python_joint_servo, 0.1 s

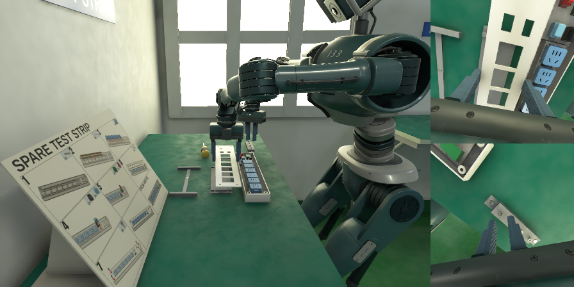R joints 87 79 -108 134 -105 76 0, 301 -296 61, -1 0 -100, 84 -54 -1, 20. L joints 89 8 -104 90 -92 75 -7, 420 -31 65, 1 0 -100, -100 0 -1, 71. Torso joints 384. Base. Camera 453 887 402, 0 -96 -30, -100 0 0
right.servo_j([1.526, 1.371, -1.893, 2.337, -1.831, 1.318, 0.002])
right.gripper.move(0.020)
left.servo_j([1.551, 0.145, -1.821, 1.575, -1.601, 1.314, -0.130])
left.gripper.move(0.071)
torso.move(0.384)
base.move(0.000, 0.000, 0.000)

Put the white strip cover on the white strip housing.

left.servo_j([1.553, 0.139, -1.833, 1.748, -1.638, 1.312, 0.053])
left.gripper.move(0.061)
